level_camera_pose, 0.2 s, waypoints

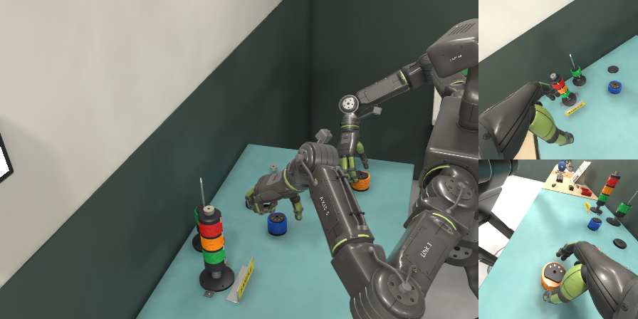R 338 941 1391, 34 91 -24, -58 0 -81, 78, tips 15 1 124, 24 94 126, 6 93 125, -10 40 66, -22 39 59. L 42 705 907, 8 98 19, 90 1 -43, 82, tips 15 2 124, 24 -95 126, 6 -96 126, -10 -41 66, -21 -39 59. Base. Camera 1798, -3 53 85, 100 6 0
R585735598534591476442500419078t500500500i500500500m500500500r500500500l500500500 L511676477508598519590501457082t500500500i500500500m500500500r500500500l500500500 B500500500

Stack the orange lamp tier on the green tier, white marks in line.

R585739597533591475442499419072t500501500i500497500m500499500r500500499 L510676477508598519590501457083t500501500
